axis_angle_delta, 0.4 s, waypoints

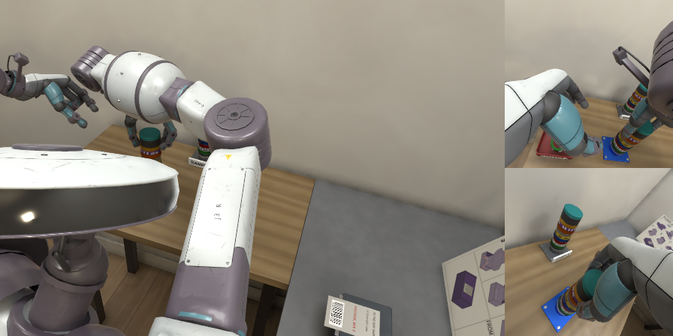R 654 361 166, 0 0 -100, 68 -74 0, 53, tips 21 19 154, 30 94 155, 6 92 155. L 567 508 231, 36 -61 -71, -84 -54 4, 44, tips 22 -14 153, 21 -102 155, 8 -54 92. Camera 16 -300 792, 71 36 -61, 53 -84 12

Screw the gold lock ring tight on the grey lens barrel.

right position: 0.0 0.1 0.0; rotation: 0.00 0.01 1.00 31.7; gripper: 6.5; thumb: 0.1 -0.5 0.0; index: 0.0 0.6 0.0; middle: 0.0 0.9 0.0
left position: 0.0 0.0 0.0; rotation: 0.21 0.73 -0.65 0.4; gripper: 4.4; thumb: 0.0 0.0 0.0; index: 0.0 0.0 0.0; middle: 0.0 0.0 0.0
